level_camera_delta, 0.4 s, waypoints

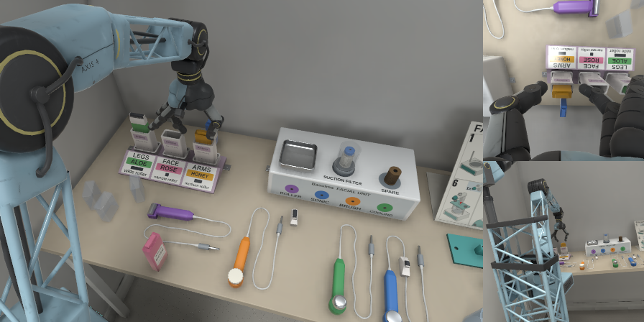R -134 632 668, -3 100 0, -96 -2 26, 59, tips 0 -43 176, 30 122 160, 0 40 178, -30 125 157. Camera 831, 0 75 66, 100 1 0

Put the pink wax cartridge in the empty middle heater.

R470500390501499500487t500506500i500503497m500494500r500500500
